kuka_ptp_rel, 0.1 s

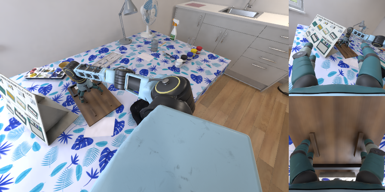R joints 60 28 -47 48 52 -91 -56, 604 -316 21, 0 -1 -100, 41 91 -1, 112, tips 19 -72 128, 19 73 127, -19 72 127, -19 -72 127. L joints 12 100 -39 131 44 28 140, 441 183 236, 58 -81 -7, -76 -57 32, 112, tips 19 66 131, 19 -66 131, -19 -66 131, -19 66 131. Torso joints 623. Base. Head -67 52. Camera 83 -68 565, 24 -56 -79, -92 -40 0

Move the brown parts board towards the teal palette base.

R: PTP_REL {A1 0.04, A2 -0.04, A3 -0.01, A4 -0.12, A5 0.00, A6 0.03, A7 -0.06}
R: GRIP(101.5)
L: PTP_REL {A1 -0.03, A2 -0.06, A3 0.06, A4 -0.02, A5 -0.07, A6 -0.06, A7 0.07}
